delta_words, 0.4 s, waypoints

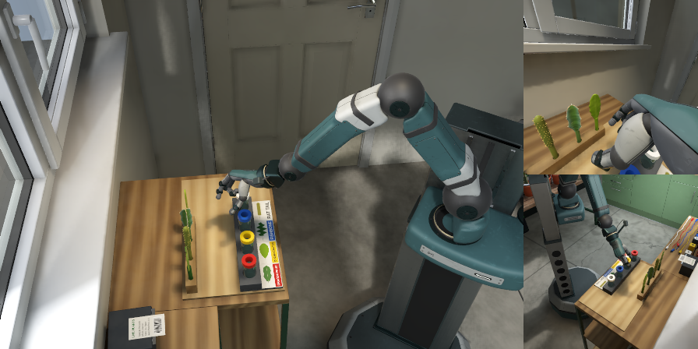R -102 1181 1015, -51 78 -37, -59 0 81, 34, tips 15 13 124, 15 80 125, 6 44 74. Base. Camera 1358, 0 72 69, 100 0 0

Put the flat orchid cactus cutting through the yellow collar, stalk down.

R left 93 up 38 away 46 tipaway 5 ccw 4 tipright 6 close 1t500500500i500500500m500500501 B500500500
